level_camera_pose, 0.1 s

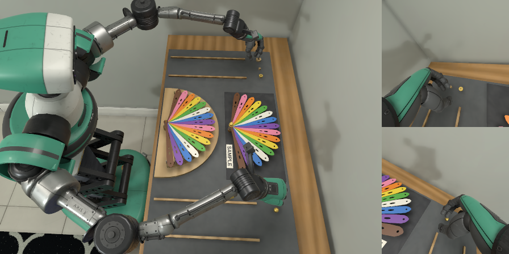R 235 844 290, 0 97 22, 100 1 -4, 21, tips 15 29 124, 24 65 125, 7 65 125, -10 40 66, -21 39 60. L 264 834 869, 14 97 -18, -79 1 -61, 20, tips 15 -30 124, 24 -64 125, 6 -64 125, -10 -40 66, -21 -39 59. Base. Camera 1768, -1 85 53, 100 1 0
R559711322500597522600501496021t500500500i500500500m500500500r500500500l500500500 L566709467514597482421501439020t500500500i500500500m500500500r500500500l500500500 B500500500

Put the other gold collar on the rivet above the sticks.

R559711323500597522600501496021r500500499 L566708468515597482421501439020m500499500 B520470501
